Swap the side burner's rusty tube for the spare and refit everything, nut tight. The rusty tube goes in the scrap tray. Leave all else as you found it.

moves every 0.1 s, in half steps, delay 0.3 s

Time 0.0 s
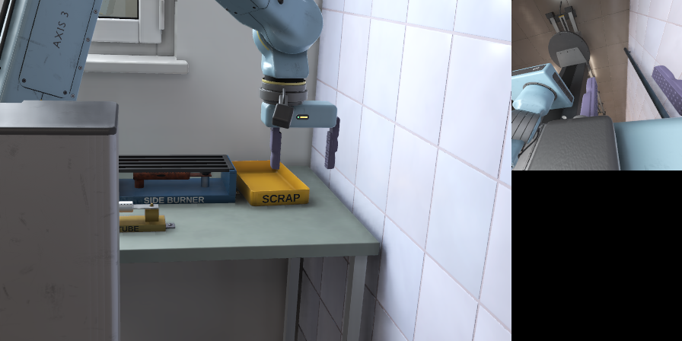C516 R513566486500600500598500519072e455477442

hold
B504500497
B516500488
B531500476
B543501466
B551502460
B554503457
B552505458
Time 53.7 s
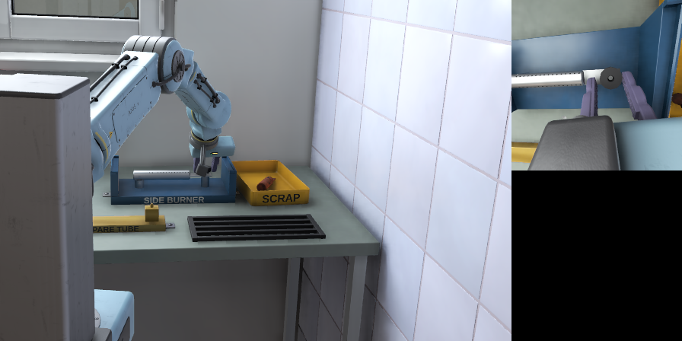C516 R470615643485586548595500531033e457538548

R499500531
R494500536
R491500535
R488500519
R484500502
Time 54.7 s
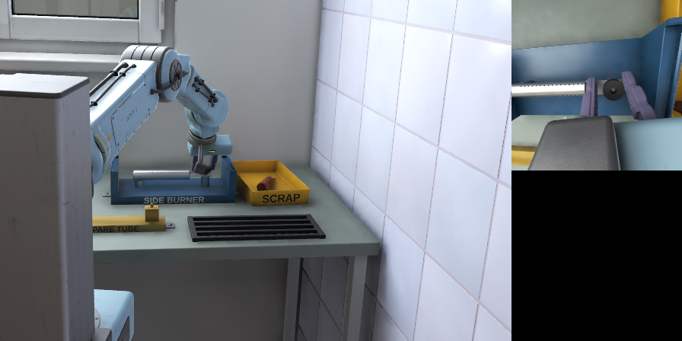C516 R468615647485586548595500531033e456542550

R516500500
R510502518
R500500529
R494500536
R493500534
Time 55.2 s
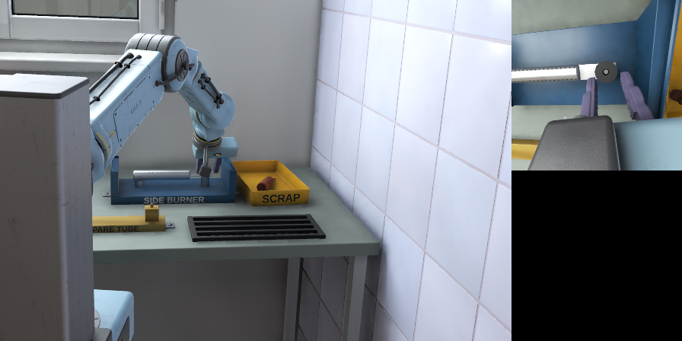C516 R471615643484586548595500531032e459537547

R486500520
R482500500
R487498480
R501500469
R506502464
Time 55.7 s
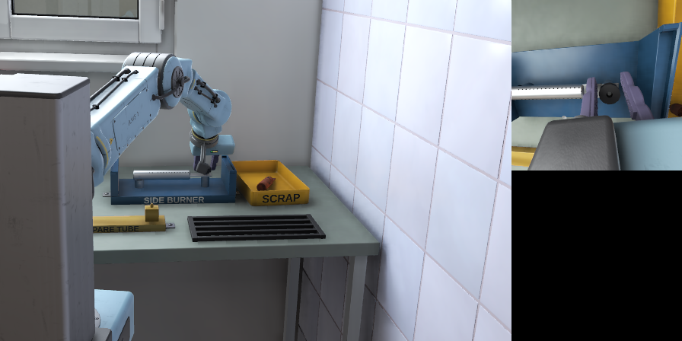C516 R468616649484587547595500531032e456546550

R507500466
R512500481e505486493
R516500500
R510502518
R500500529
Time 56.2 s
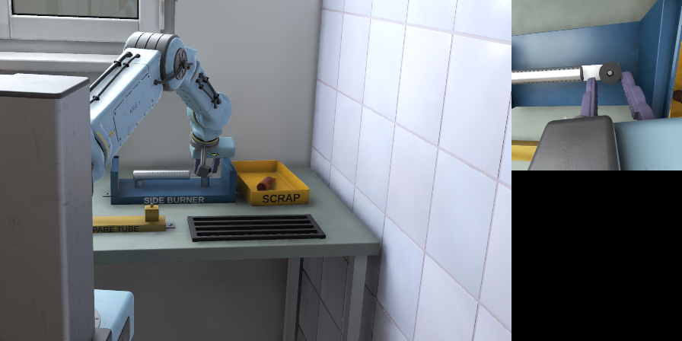C516 R470615642485586548595500531032e458536547

R494500536
R493500534
R485500518
R482500500
R488498482
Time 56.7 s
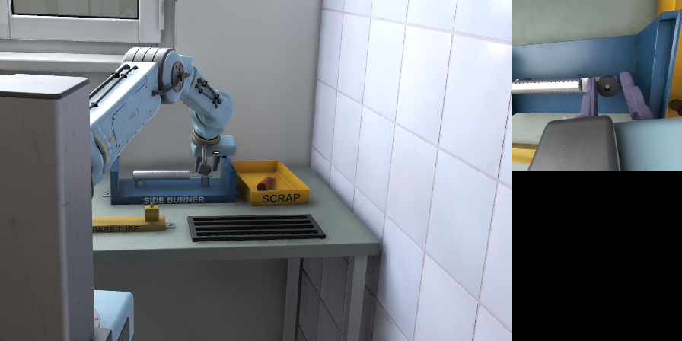C516 R470615648484587547595501531032e457543549

R501500469
R506502462
R507500466
R512500481
R516500500
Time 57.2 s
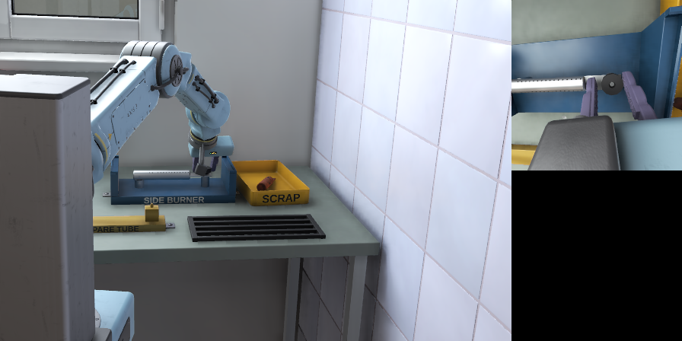C516 R469615645485586548595500531034e456540549

R510502518
R499502531
R494500536
R493500532
R487500517
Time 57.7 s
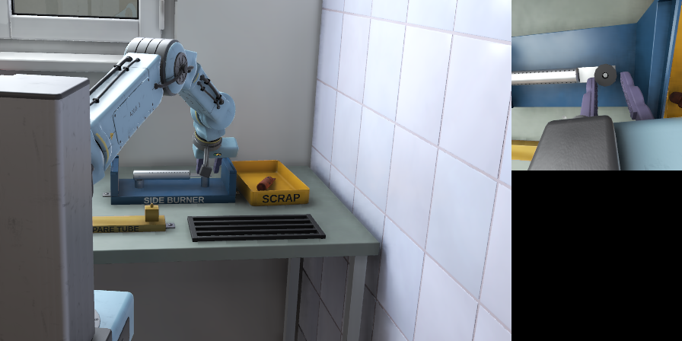C516 R471616644484587547595501531032e458539547

R484500502
R488498482
R499498469
R506500462
R507500466
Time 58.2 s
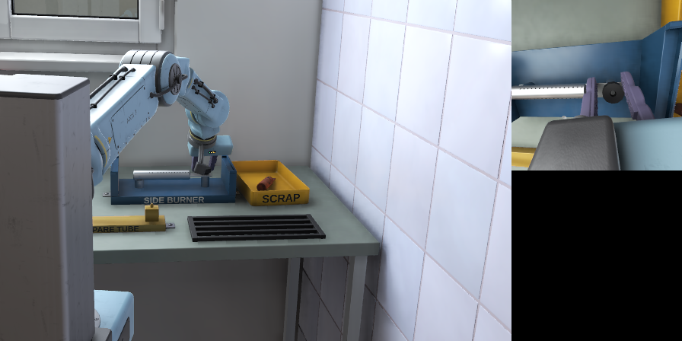C516 R468616649484587548595500531033e455545550

R513500483
R516500500
R510502518
R498500529
R494500536
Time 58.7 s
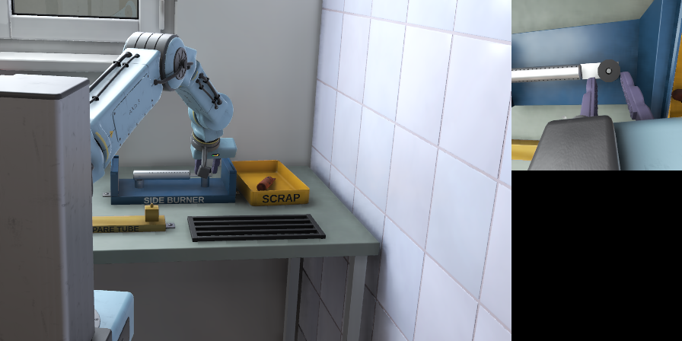C516 R471615642484586548595500531032e458536547

R491500535
R485500518
R482500500
R488498482
R500500471
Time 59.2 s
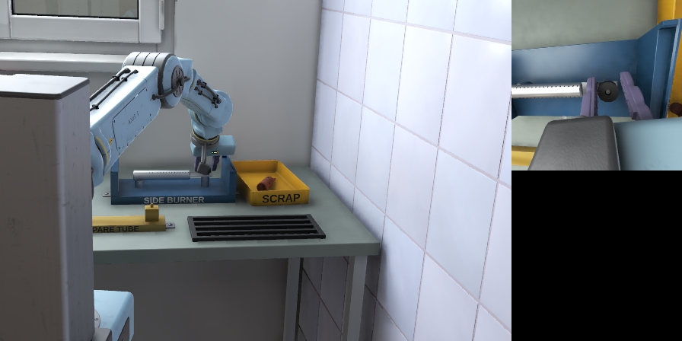C516 R469616649484587547595500531032e456545550

R499500476
R493500489
hold
hold
hold
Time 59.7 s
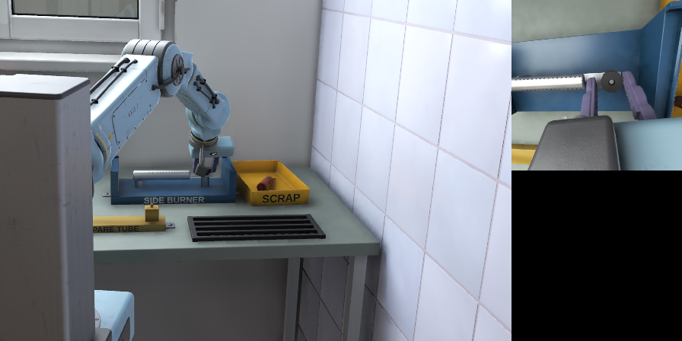C516 R469616645485586548595499531034e456540548

R497502486
R505502474
R512502481
R516502498
R510502518
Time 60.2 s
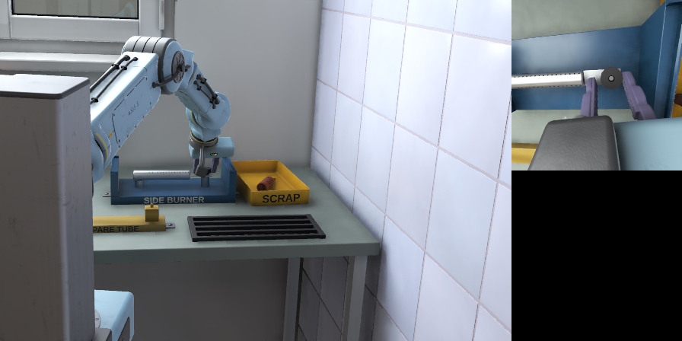C516 R469616643485586548595499531034e457538548

R499500531
R494498536
R493498534
R487498517
R484500500
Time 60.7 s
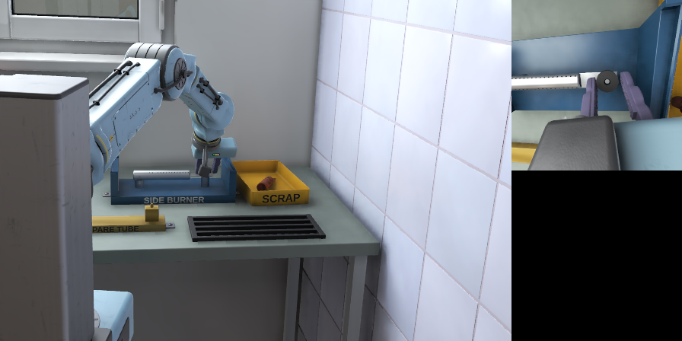C516 R470616646484587547595501531032e458541548

R487498480
R499500469
R506500464
R507500466
R514502480
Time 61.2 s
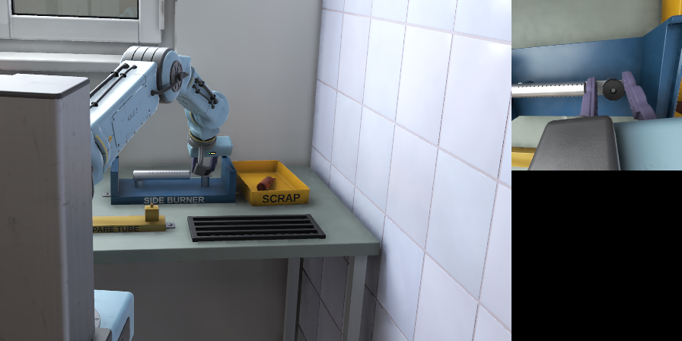C516 R468616647485586548595500531034e456543550

R516500498
R510502518
R499500531
R494500536
R493500534
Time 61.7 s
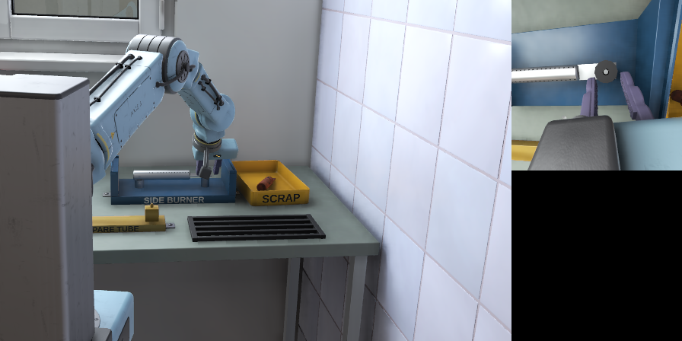C516 R472616643484587548595500531032e459538547

R487500517
R482502502
R488498482
R499498469
R504500462
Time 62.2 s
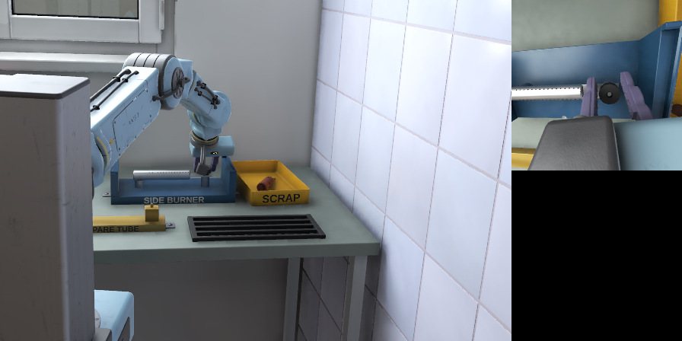C516 R468616649484587548595500531033e456545550

R509500465e505464485
R514500480
R516500498
R510500516
R498500527
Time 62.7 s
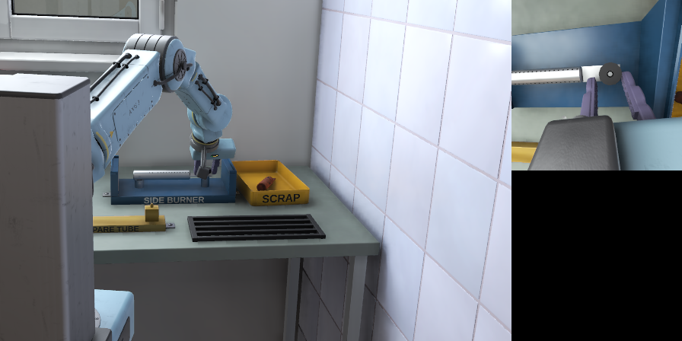C516 R470616642485586548595500531032e458537547

R495502522
R495502507
hold
hold
hold
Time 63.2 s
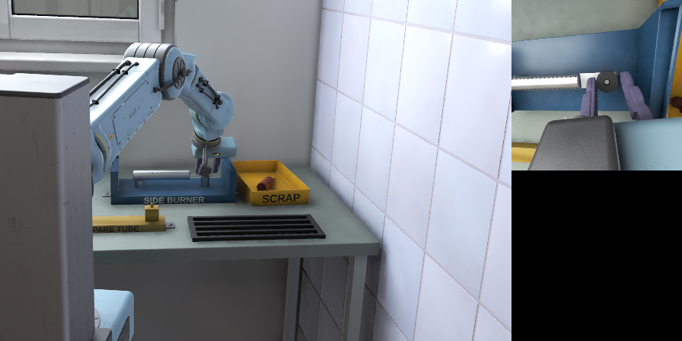C516 R470616646484587547595501531032e457541549

R500500500500502500482
R502500502
hold
R500500500500502500500
R500500502500514500500
R501500504500530500500
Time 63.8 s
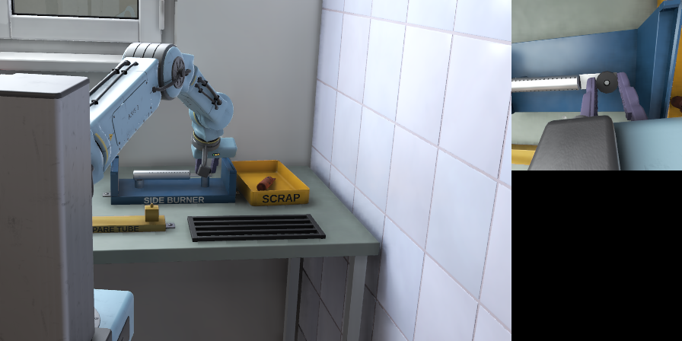C516 R470616646485587548595500530027e457541549

R499500504500536500500
R499500504500540500500
R501500504500540500500
R501500504500540500500
R501498504500532500500
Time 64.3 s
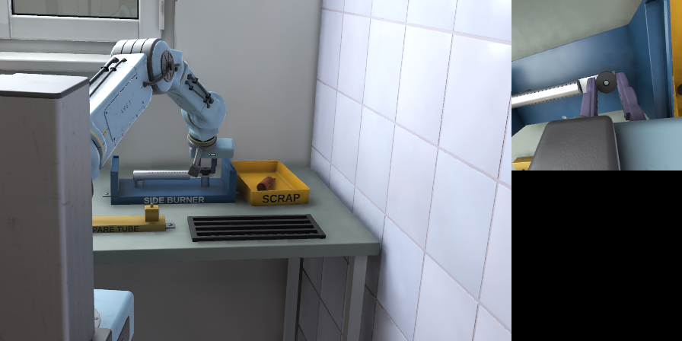C516 R471616647497587550600500506026e450539550

R500500500500496500500
hold
hold
hold
hold
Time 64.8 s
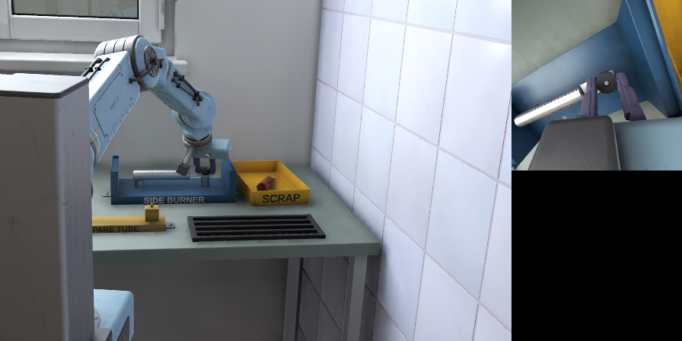C516 R471616647503587550600501493026e445540551

R500500498500496500513
hold
hold
hold
hold
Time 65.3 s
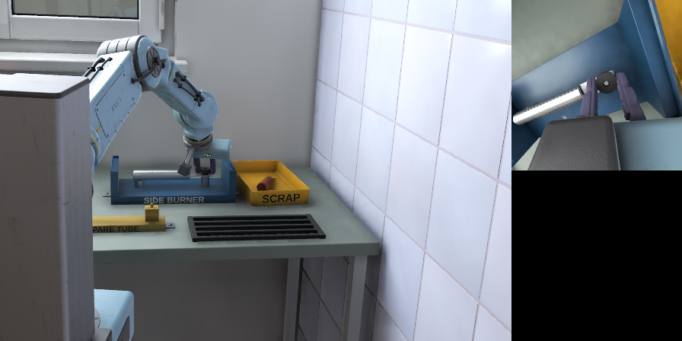C516 R471616647502587550600501494034e446539550

R496498501
R492496502
R492486502
R500474498500498498509
R512460479493486497500
R523454456487468495500
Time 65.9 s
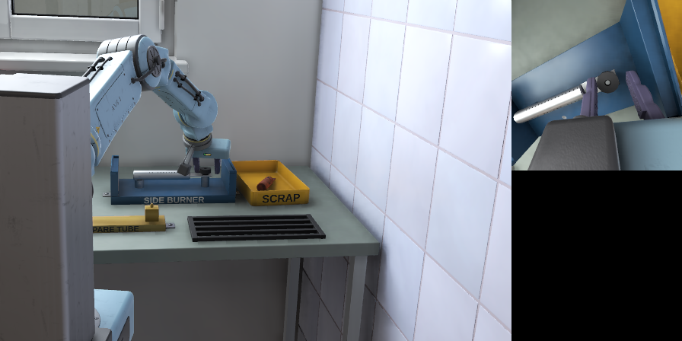C516 R470616647502587550600501495039e446539550

R537458434482450492500
R545468416477436489500
R549476409475430489500
R551480409475430489500
R553492406477430487500
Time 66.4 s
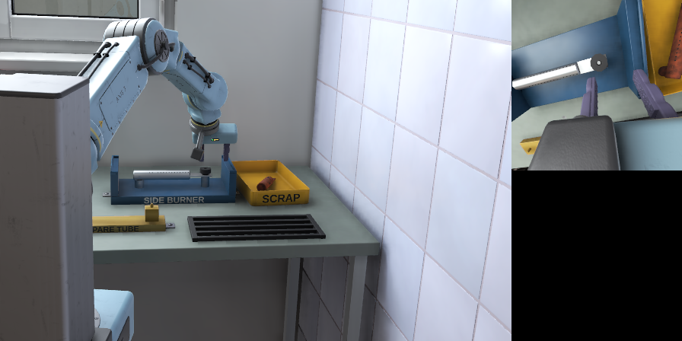C516 R476605636494592540597496525048e455527543

R556504403479426486500
R555516408482428485500
R557530405486426485500
R555540408491426486500
R556548412495430487500e535486472
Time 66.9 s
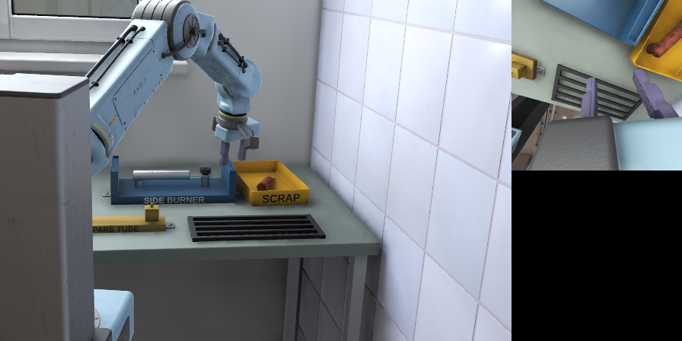C516 R488602613487598515565496576048e465521536

R550548421495436489500
R544542429495444489500
R530530452498460492500
R518518471499474496500
R511510485500488498500
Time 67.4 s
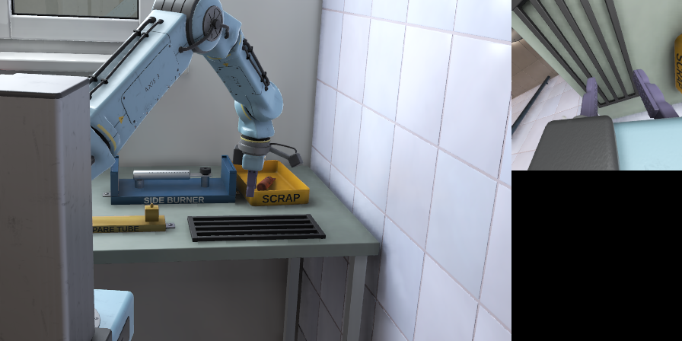C516 R505614587497600501497499600048e477516526

R505504493500496498500
hold
R500500500
hold
hold
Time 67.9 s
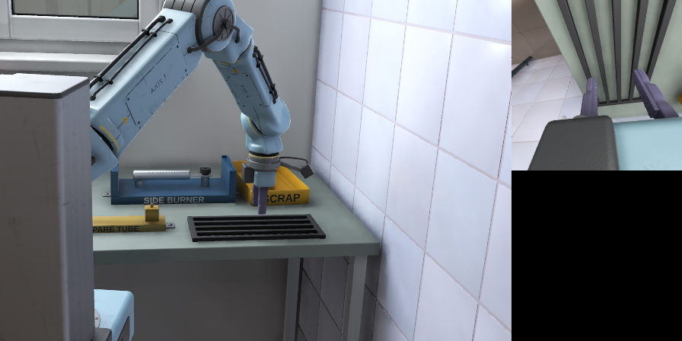C516 R509618581500600500480500598048e479516524

hold
R498514500
R494528499500502500500
R491542498500504500500
R493548497500504502500
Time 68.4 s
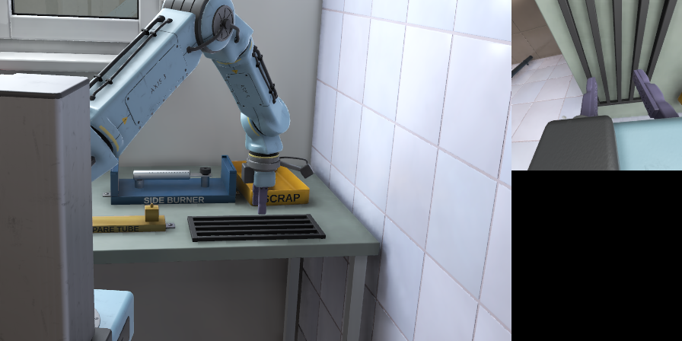C516 R509618581500600500480500598048e479516524

R498540500
R500528500
R500514500
R500508500
hold
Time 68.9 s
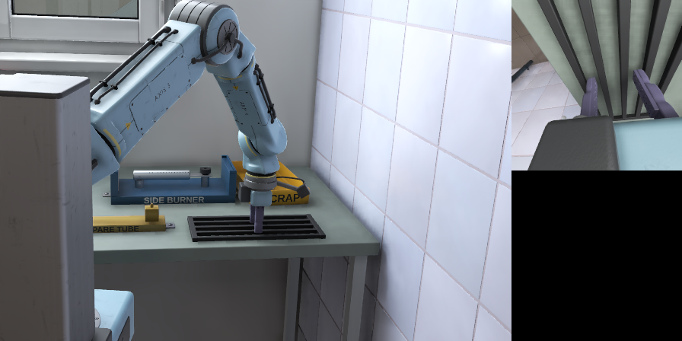C516 R507629580499600500482500598048e481521527

hold
hold
R501500504500500498481
R500500508
hold
hold
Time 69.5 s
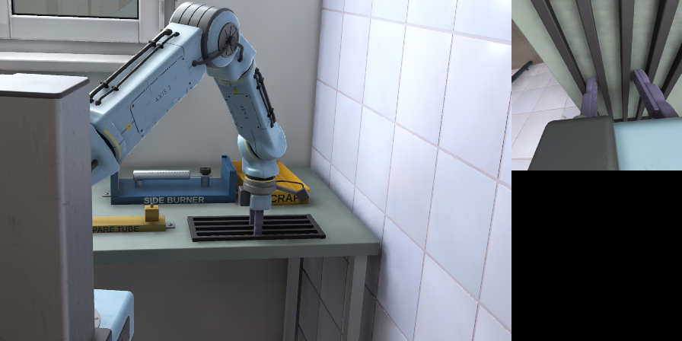C516 R507630580500600500482500598048e481522528

hold
R500498500
R500488500
R500472500
R500446502
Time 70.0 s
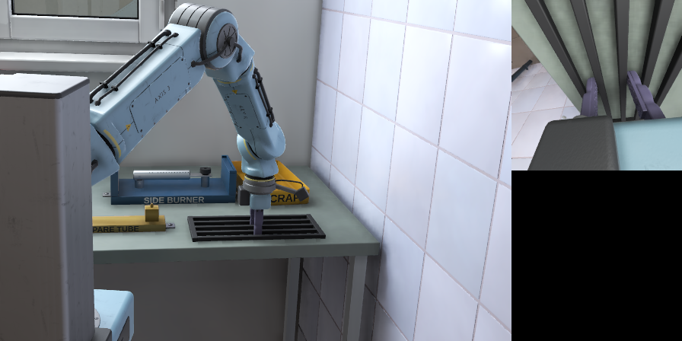C516 R507631581500600500482500598039e480523529

R500424502
R497404505
R489396513
R468414532
R448438553
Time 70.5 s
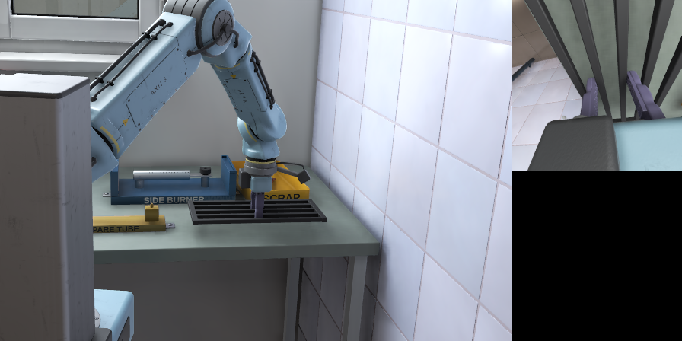C516 R507619581500600499482501598039e479517526

R433464568
R430484573
R429496575e457528544
R427496576
R426494574
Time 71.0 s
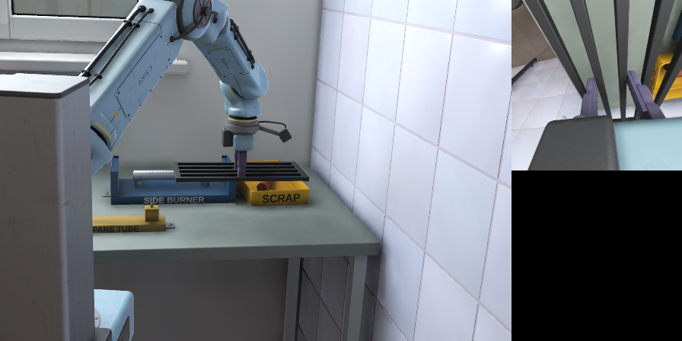C516 R495602594500600499482501598039e470511526

R430494573
R430496573
R426496574
R432494571
R437494567
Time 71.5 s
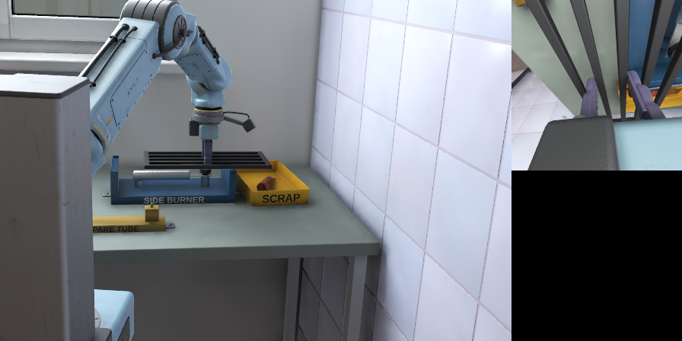C516 R475602614500600499483501598039e458521539

R445504557504498499500
R454512549
R474516528
R492518512502500502500
R502510502
